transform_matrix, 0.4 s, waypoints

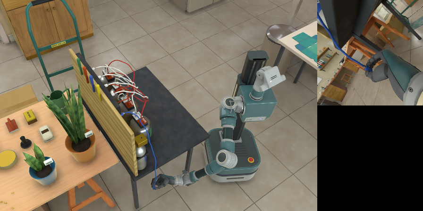R 426 -654 533, 66 -75 6, -75 -66 0, 11, tips 15 33 124, 23 60 125, 7 60 125, -10 42 56, -22 42 51. Base. Camera 1258 -706 2334, -64 5 -77, 7 100 1
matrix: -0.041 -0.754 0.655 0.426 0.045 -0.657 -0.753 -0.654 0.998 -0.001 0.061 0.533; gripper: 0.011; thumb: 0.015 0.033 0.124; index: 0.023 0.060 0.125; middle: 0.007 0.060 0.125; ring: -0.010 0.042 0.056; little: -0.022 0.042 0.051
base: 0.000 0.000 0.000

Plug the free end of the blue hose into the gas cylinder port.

matrix: -0.041 -0.755 0.655 0.427 0.046 -0.656 -0.753 -0.654 0.998 -0.001 0.061 0.534; gripper: 0.000; thumb: 0.017 0.054 0.116; index: 0.021 0.050 0.121; middle: 0.006 0.049 0.121; ring: -0.010 0.043 0.056
